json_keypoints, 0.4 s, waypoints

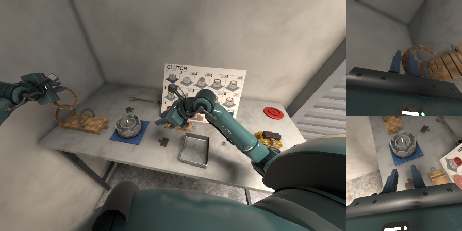R 464 -96 166, 50 58 -65, 76 -65 1, 33. L 748 298 235, 90 -14 -42, -44 -15 -89, 17. Base. Head -19 44. Camera 107 -27 534, 68 -24 -69, -33 -94 0
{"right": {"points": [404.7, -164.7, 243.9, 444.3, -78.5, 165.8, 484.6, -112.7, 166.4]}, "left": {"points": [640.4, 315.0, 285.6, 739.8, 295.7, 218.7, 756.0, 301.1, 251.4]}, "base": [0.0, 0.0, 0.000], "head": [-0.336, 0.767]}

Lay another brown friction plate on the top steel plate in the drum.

{"right": {"points": [404.6, -164.6, 244.0, 444.2, -78.4, 165.9, 484.5, -112.6, 166.5]}, "left": {"points": [575.5, 219.5, 290.3, 672.1, 183.5, 228.0, 682.6, 194.2, 241.4]}, "head": [-0.335, 0.766]}
